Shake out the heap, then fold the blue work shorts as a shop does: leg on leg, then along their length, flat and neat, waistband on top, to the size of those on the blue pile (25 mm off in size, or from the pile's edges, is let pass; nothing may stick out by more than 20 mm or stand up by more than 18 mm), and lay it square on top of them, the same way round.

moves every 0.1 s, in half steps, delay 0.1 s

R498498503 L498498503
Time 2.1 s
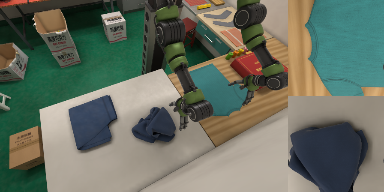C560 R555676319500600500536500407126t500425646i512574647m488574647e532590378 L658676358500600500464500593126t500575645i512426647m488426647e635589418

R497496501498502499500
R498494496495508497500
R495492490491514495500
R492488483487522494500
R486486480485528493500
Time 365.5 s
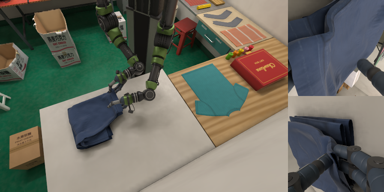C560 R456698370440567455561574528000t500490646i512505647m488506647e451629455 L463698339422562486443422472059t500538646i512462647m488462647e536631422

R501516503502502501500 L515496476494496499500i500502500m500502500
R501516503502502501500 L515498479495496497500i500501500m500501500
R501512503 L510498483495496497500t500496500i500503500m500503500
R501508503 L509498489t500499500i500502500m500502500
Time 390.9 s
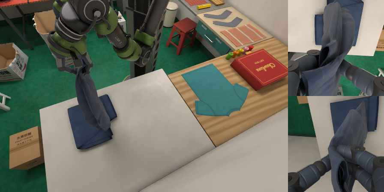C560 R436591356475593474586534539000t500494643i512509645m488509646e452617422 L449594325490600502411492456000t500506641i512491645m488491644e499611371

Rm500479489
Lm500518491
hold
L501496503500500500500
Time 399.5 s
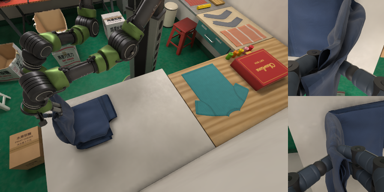C560 R394648338505599487591500542000t500494642i512509645m488510646e428623433 L407650307500599511410505457000t500506641i512491645m488491644e486602369

R535526519499500506500 L536524517498500508500
R537528520498500508500 L536524517498500508500
R537526520497500510500 L536524517497500510500
R535528519494500510500 L535524516495500511500
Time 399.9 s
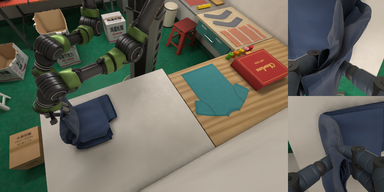C560 R399653341502599486591504542000t500494642i512509645m488510646e431625438 L413655310496599510410500457000t500506641i512491645m488491644e493610374

R535528519494500513500 L535524516494500513500
R535526519494500513500 L535524516493500515500
R537526520493500515500 L536526517493500515500
R535526519493500515500 L536526517492500516500
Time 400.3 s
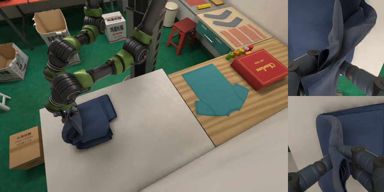C560 R405657344495598482590512541000t500494642i512509645m488510646e435627445 L418659312489599506410492457000t500506641i512491645m488491644e500617380

R535528519492500516500 L536526517494500517500
R535530519492500516500 L536526517493500519500
R537530520492500516500 L535526516492500521500
R534530521491500518500 L533526518492500521500
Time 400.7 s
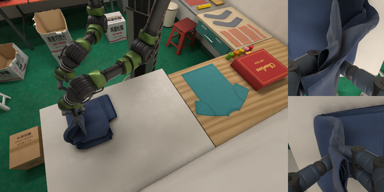C560 R410662347486597478589522541000t500494642i512509645m488510646e437629452 L424664315479598503411482458000t500506641i512491645m488491644e509623387

R534530521491500518500 L535526516492502521500
R535530519491500518500 L535526516492502521500
R535530519491500518500 L535528516492500521500
R533530518492500521500 L533528515492500521500
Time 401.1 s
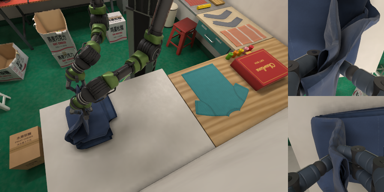C560 R416667350476593473586533539000t500494642i512509645m488510645e439630458 L429668318467594498414469460000t500506641i512491645m488491644e517627395

R533532518492500521500 L533530515492500521500
R533532518490500520500 L532528517489500522500
R532532520491500518500 L533530515489500522500
R531534519491500518500 L532530517490500520500
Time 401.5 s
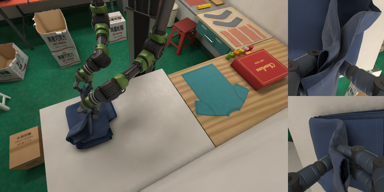C560 R421673352465588469581545537000t500494642i512509645m488509645e439631462 L434673320456590493418457462000t500506641i512491645m488491644e524629402

R531534519491500518500 L530532516492502521500
R530534516491500518500 L529532513493502519500
R530534516492500516500 L529532513493502519500
R530536516492502516500 L529532513493500519500
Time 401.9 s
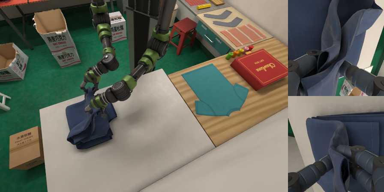C560 R426678355456582464576555535000t500494642i512509645m488509645e440631463 L439679322446584489423446465000t500506641i512491645m488491644e529630408

R527536517493502515500 L527532514492500516500
R526534516494500513500 L525532513493500515500
R519524511497500510500 L517522510495500511500
hold
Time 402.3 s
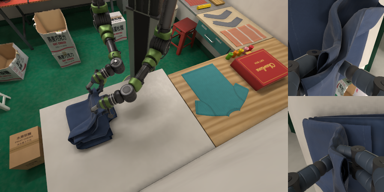C560 R431684357449577461571563532000t500494642i512509645m488509645e441631462 L443684324439578486429438467000t500506641i512491645m488491644e531631411

hold
hold
hold
R508512507498500503500 L509510505498502503500
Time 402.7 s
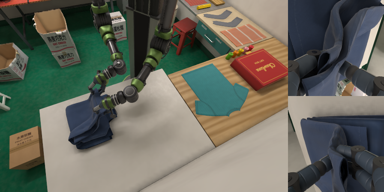C560 R431685357448576461570564532000t500494642i512509645m488509645e441630462 L444685325437576486430436467000t500506641i512491645m488491644e531631412

R516524512498500508500 L517522510496502507500
R526536516497500510500 L525534513495500511500
R527538517497500510500 L527536514495500511500
R526538516495500509500 L525536513497500510500
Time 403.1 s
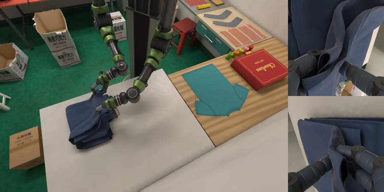C560 R435690359445573460567568531000t500494642i512509645m488509645e443630460 L447690326433573484433432469000t500506641i512491645m488491644e532631413

R524540515496500507500 L525536513496500507500
R522540514 L523538512497500505500
R520540512498500503500 L520538512
R519538514 L519536511
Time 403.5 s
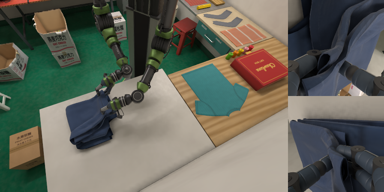C560 R438697361442570458565571529000t500494642i512509645m488509645e445630456 L451696328431570483436429470000t500506641i512492645m488491644e533631413

R518536513 L517532510
R514530511 L514526508
R511522509 L510520506
R506514506 L507512504
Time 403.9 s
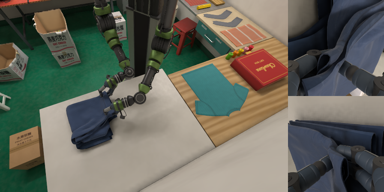C560 R441702362442569458564571529000t500494642i512509645m488509645e448629453 L453701330431570483436429471000t500506641i512492645m488491644e532631413

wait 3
L499498502
Lt500482490i500516492m500515493
L499494502t500486494i500513495m500512495
L499492502t500488495i500511496m500511496
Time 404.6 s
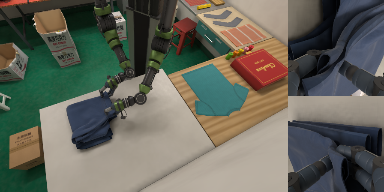C560 R441703362442570458564571529000t500494642i512509645m488509645e448629453 L453702330431570483436429471000t500506641i512491645m488491645e532631413

L499492502t500494498i500506498m500506498
L497492501t500506502i500497500m500497500
Lt500512503i500492501m500493501
L497494501t500514503i500491501m500492501
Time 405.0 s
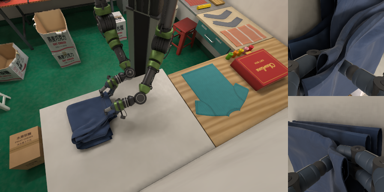C560 R441703362442570458564571529000t500494642i512509645m488509645e448629453 L453701330431570483436429471005t500510644i512488645m488487646e533631413

Lt500514502i500490501m500490501
Lt500507501i500494501m500494501
L499498502t500502500i500497500m500498500
Lt500502500i500497500m500498500
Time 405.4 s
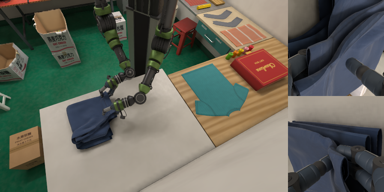C560 R441703362442570458564571529000t500494642i512509645m488509645e448629453 L453701329431570483436429471027t500523645i512479647m488479647e532631413

Lm500498500
L502496501t500505500i500495500m500495500
L504496500
L508496498t500505500i500495500m500495500
L515496495i500496500m500496500
L521494492t500505500i500495500m500495500
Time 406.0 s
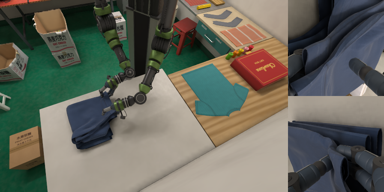C560 R441703362442570458564571529000t500494642i512509645m488509645e448629453 L454700329431570483436429471037t500528646i512474647m488474647e533631413

L528494489i500496500m500496500
R501498503t500520488i500483492m500482491 L532492486t500505500i500495500m500495500
R501494503499500502500t500515492i500488494m500486494 L534492486t500504500i500496500
R502492501t500513494i500490496m500488495 L537492485t500505500i500495500m500495500
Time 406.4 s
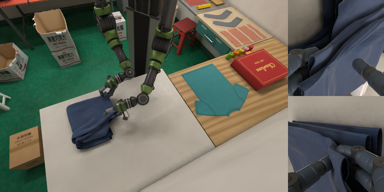C560 R441703362442570458564571529000t500494642i512509645m488509645e448629453 L458699327431570483436429471047t500533646i512469647m488469647e533631413

R499492502500500504500t500507497i500494498m500493497 L538492483i500496500
R497494501t500495501i500503500m500502500 L537492485t500505500i500495500m500495500
Rt500489502i500507501m500507501 L537488485i500496500m500496500
R497496501t500488503i500508501m500508501 L534484486t500505500i500495500m500495500
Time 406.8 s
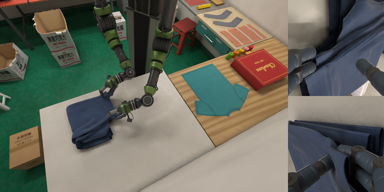C560 R441702362441569458563572529003t500491643i512511645m488511646e448629453 L465698324431570483436429471056t500538646i512464647m488464647e533631413

Rt500487502i500510501m500510500 L532478486t500504500i500496500m500496500
R499494502t500493501i500507501m500506500 L524474487t500504500i500496500m500496500
Rt500495500i500505500m500505500 L516476489
R502494504t500496500i500505500m500505500 L508480491502500497500t500504500i500496500m500496500
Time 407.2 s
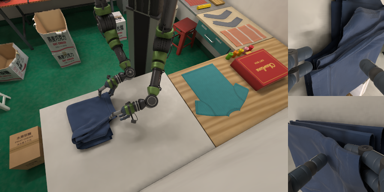C560 R441701362441568458563572529025t500478646i512521647m488521646e448629453 L470695321431570483436429471066t500542646i512459647m488459647e533631413

R506494506t500496500 L502480489501500494500t500503500
R511494509t500495500i500505500m500505500 L500476488502500492500t500505500i500495500m500495500
R517494510t500496500i500504500 L499472486503500490500t500503500
R522494514t500495500i500505500m500505500 L499470486503500490500t500505500i500495500m500495500
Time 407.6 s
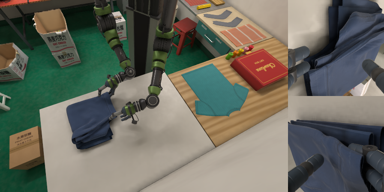C560 R442701363441568458563572529035t500473646i512525647m488526647e448629453 L470692319433572484433432470074t500546646i512455647m488455647e533631412

R525492513i500504500 L500468484503498490500
R527492514t500495500i500505500m500505500 L500468484503498490500t500505500i500495500m500495500
R527492514i500504500 L500466484505498489500
R527492514t500495500i500505500m500505500 L499466483503500488500t500505500i500494500m500495500
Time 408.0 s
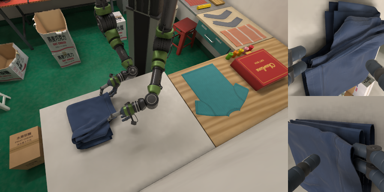C560 R446700365441568458563572529045t500468646i512530647m488531647e449629454 L471687316437577486430437468083t500551646i512450647m488450647e533631412

R524488515i500504500 L499466483503500488500i500496500
R520482512t500495500i500505500m500505500 L499470483503500488500t500504500i500496500m500496500
R514474511i500504500m500504500 L493472484503500488500
R509468508499500497500t500495500i500505500m500505500 L486476484503500488500t500503500i500497500m500497500
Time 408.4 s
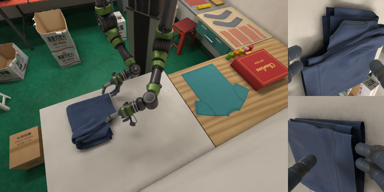C560 R450698367441568458563572529055t500463646i512535647m488535647e449629455 L471682313443581487425443466092t500556646i512446647m488446647e533631409

R505468508500500496500 L482476484503500488500
R500474504 L481478486502498489500
R499484502502500497500
L495492497
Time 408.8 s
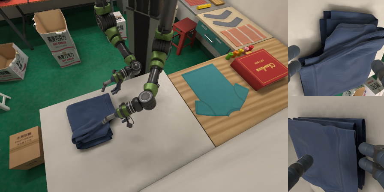C560 R451693367442570458564571529062t500460646i512539647m488539647e447630458 L468678310449585488422448465097t500558646i512444647m488444647e531630406

L500498500501500498500
hold
hold
R498484503502502497500t500498500i500502500m500502500 L492490498500500496500t500501500i500499500m500498500
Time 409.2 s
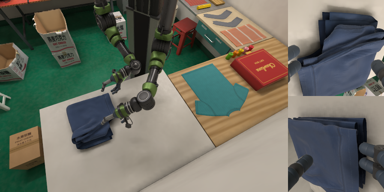C560 R451692367442570459565570530063t500459646i512539647m488539647e447630458 L468678310450586489421449465097t500558646i512444647m488444647e531630406

R495470504504502493500t500496500i500504500m500504500 L486484492500500493500t500503500i500497500m500497500
R493456508506502487500t500492500i500508500m500508500 L481478486502500489500
R491450506507500485500t500496500i500504500m500504500 L482478484503498488500t500503500i500497500m500497500
R490448505508500484500t500492500i500509500m500509500 L480476483503498488500
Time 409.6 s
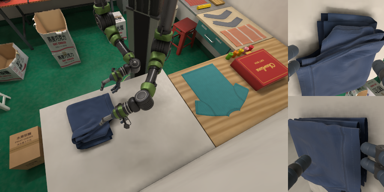C560 R450688368445574461568566531073t500454646i512544647m488544647e444630462 L466676308453588489419453464101t500560646i512441647m488442647e530630403

R485450502509502485500t500496500i500504500m500504500 L480476483503498488500t500502500i500497500m500497500
R478458498509502485500t500493500i500508500m500508500 L482476484503500488500
R469464493509502485500i500504500m500504500 L482476484503500488500t500502500i500497500m500497500
R464468490509502485500t500494500i500506500m500506500 L482478484503500488500t500502500
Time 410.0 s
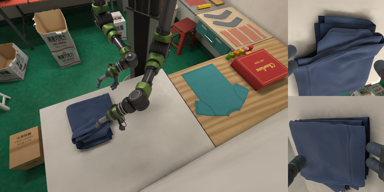C560 R448680368452581466574558534086t500448646i512551647m488551647e441631465 L463672305460591491417460463106t500562646i512439647m488439647e528629398

R462468489509500485500 L480478483503500488500t500503500i500498500m500498500
R461468490511500486500t500495500i500505500m500505500 L482478484503500488500
R462468489512500484500t500495500i500505500m500505500 L482476484501498487500t500502500i500498500m500498500
R461470488512502484500 L482478484501498487500
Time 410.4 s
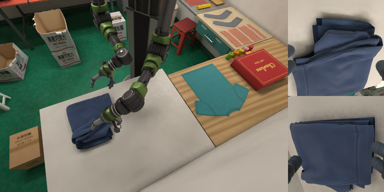C560 R442675366460587471579549537096t500443646i512556647m488556647e440631466 L460669302467594493414466462111t500565646i512436647m488437647e525627393

R461470488510502483500t500496500i500505500m500505500 L480476483503498488500t500502500i500497500m500497500
R461470488509502485500 L482478484504500486500
R462468489509502485500t500496500i500504500m500504500 L482478484504500486500t500502500i500498500m500498500
R462468489509502485500 L482478484503500488500
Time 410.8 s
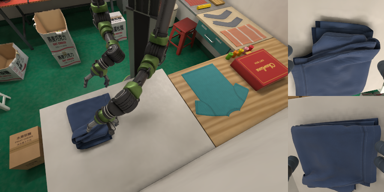C560 R435671363469592478584538539106t500438646i512561647m488561647e439631464 L457665298474596494412474461117t500567646i512433647m488433647e521625387

R461470490509502485500t500496500i500504500m500504500 L482476484503500488500t500502500i500498500m500498500
R461470490509500485500 L482476484503498488500
R461470488511500486500t500496500i500504500m500504500 L482478484503500488500t500503500i500498500m500498500
R461468488512500484500 L480478483501500487500t500502500
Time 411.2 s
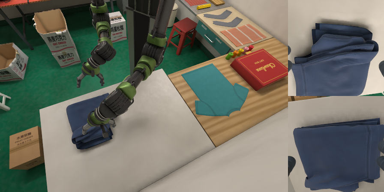C560 R429666361477596483587528541114t500434646i512565647m488565647e439630461 L454662295481598496410481460121t500570646i512431647m488431647e517622381

R461468488512502484500t500496500i500504500m500504500 L482478484503500488500t500502500i500498500m500498500
R462468489510502483500 L482478484503498488500
R462470489509502485500t500496500i500504500m500504500 L483478482503498488500t500502500i500498500m500497500
R462470489509502485500 L482478484503498488500m500498500
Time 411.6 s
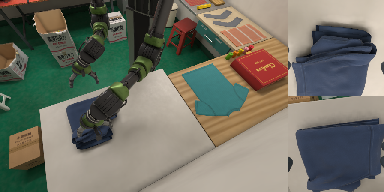C560 R423661359487599490590516541123t500429646i512570647m488570647e439630455 L451659292489599498409489459126t500572645i512429647m488429647e513619376

R461470490511500486500t500497500i500503500m500503500 L482476484501500487500t500502500i500498500m500498500
R464472490511500486500 L482478484501500487500
R467474492510500487500t500498500i500502500m500502500 L484480488502500489500t500501500m500499500
R474478493507502488500 L487484490502500492500t500501500i500499500
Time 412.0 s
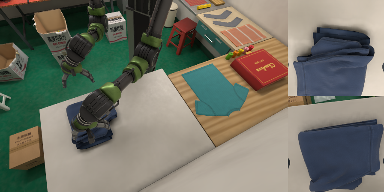C560 R417656357495600497591506542126t500426646i512573647m488573647e437628448 L448655289496600499409496459126t500574645i512427647m488426647e508615371

R480484495505502491500 L491488492501500494500
R489490498 L495492497500500496500
hold
hold
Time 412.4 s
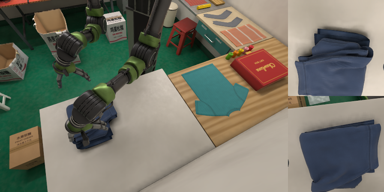C560 R413654356500600500591500541126t500425646i512574647m488574647e436627445 L447654287500600500409500459126t500575645i512426647m488426647e506613369

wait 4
L502498501
hold
L502498501
hold
hold
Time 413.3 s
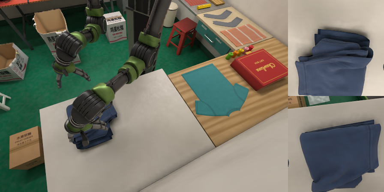C560 R414654356500600500591500541126t500425646i512574647m488574647e436627444 L447654287500600500409500459126t500575645i512426647m488426647e506613369

L504504505501500503500t500497501i500502501m500502501
L508510510499500506500t500492503i500506502m500506502
L516518517498500511500t500496501i500502501m500502501
L520524521495500516500t500490503i500508502m500508502
R501498503 L525530525496500518500t500501498i500500498m500500498
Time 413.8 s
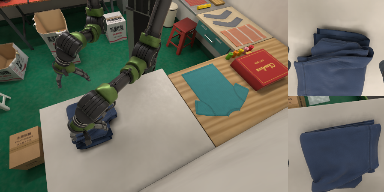C560 R413654356500600500591500541126t500425646i512574647m488574647e436627445 L449656289495600499409495459122t500569647i512430648m488430648e509616372

L527534528496502521500t500496498i500506498m500505498
L527536528495502523500t500500499i500498499m500498499
L529538529495502523500t500488502i500508502m500508502
L529538529495500523500t500497500i500504500m500504500
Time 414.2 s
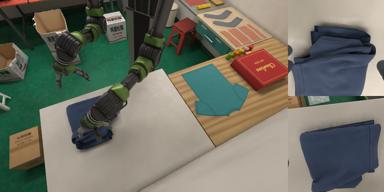C560 R414654356500600500591500541126t500425646i512574647m488574647e436627444 L453662293482598496410482460115t500565647i512433647m488433648e516622380

L529538529495500523500t500495499i500510499m500509499
L529538529495500523500t500495498i500507498m500507498
L527538528495502523500t500492499i500509499m500508499
L527538528495502523500t500499500i500501500m500501500
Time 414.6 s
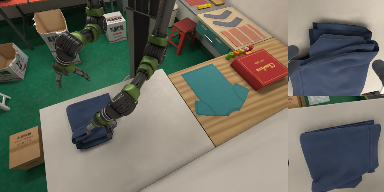C560 R414654356500600500591500541126t500425646i512574647m488574647e436627444 L457669298469595494413470461095t500556646i512444647m488444647e523626389

L527538528495502523500t500489501i500510501m500509501
L527540528495500523500t500496500i500505500m500505500
L523540528496500521500t500494499i500508499m500508499
L515542525495502520500i500503499m500503499
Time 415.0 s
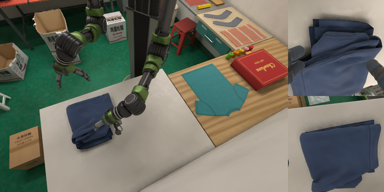C560 R414654356500600500591500541126t500425646i512574647m488574647e436627444 L461676302457590492418457462082t500550646i512452647m488451647e527628396

L509542524494502517500t500497499i500505500m500504500
L504544524494502517500t500496500i500505500m500505500
L503542523494500517500t500495500i500505500m500505500
L503542523494500517500t500495500i500505500m500505500
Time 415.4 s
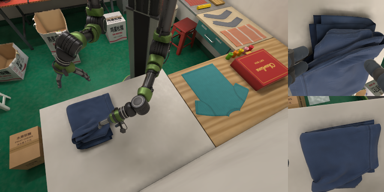C560 R414654356500600500591500541126t500425646i512574647m488574647e436627444 L462683306448585489422448465072t500546646i512457646m488456647e529629400

L504542521494500517500t500495500i500505500m500505500
L504542521495502516500t500495500i500505500m500505500
L503544523495502516500t500495500i500505500m500505500
L503542523494502517500t500495500i500504500m500505500
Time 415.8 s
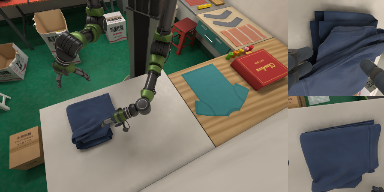C560 R414654356500600500591500541126t500425646i512574647m488574647e436627444 L462690309440579487428439467061t500540646i512462646m488461647e530630402

L503542523494500517500t500495500i500504500
L500540519493500515500t500485497i500512498m500511498
L496536514495500511500t500498500i500502500m500502500
L491530506497500510500t500493499i500506499m500506499
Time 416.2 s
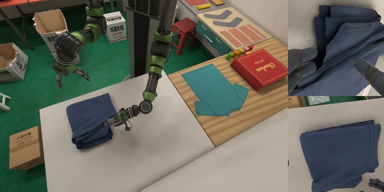C560 R414654356500600500591500541126t500425646i512574647m488574647e436627444 L462697312433573484433432469043t500530644i512470646m488469646e530630401

L489528503496500507500t500504501i500497501m500499501
L486526501497500505500t500502501i500498501
L486524501497500505500
L484520500
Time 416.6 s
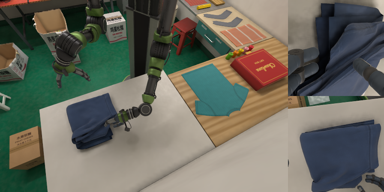C560 R414654356500600500591500541126t500425646i512574647m488574647e436627444 L460701312430570483436429471046t500533646i512468647m488472645e529629397

L480518497
L477516495m500492502
L477514495m500490503
L479512496i500495501m500487503
